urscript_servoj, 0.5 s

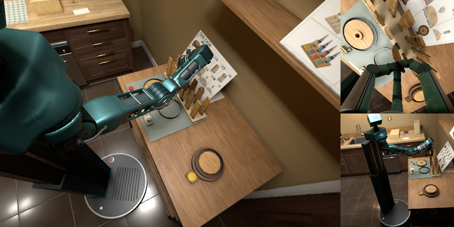R joints -46 57 58 41 -109 95, 429 461 234, 9 8 -99, 82 -57 3, 3, tips 0 -6 149, 14 8 153, -7 4 150. Torso joints 811. Base. Camera 289 -161 925, 9 49 -86, 99 4 12
servoj([-0.8057, 0.9921, 1.0076, 0.7232, -1.9062, 1.6530])
rq_move(249)
set_thumb([0.000, -0.006, 0.149])
set_index([0.014, 0.008, 0.153])
set_middle([-0.007, 0.004, 0.150])
set_torso([0.811])
set_base([0.000, 0.000, 0.0000])

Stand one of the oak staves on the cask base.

servoj([-0.6997, 1.3282, 0.7175, 0.8610, -1.9168, 1.7742])
rq_move(226)
set_thumb([0.002, 0.008, 0.140])
set_index([-0.021, -0.012, 0.123])
set_middle([0.018, -0.004, 0.132])
set_base([0.000, 0.000, 0.0002])
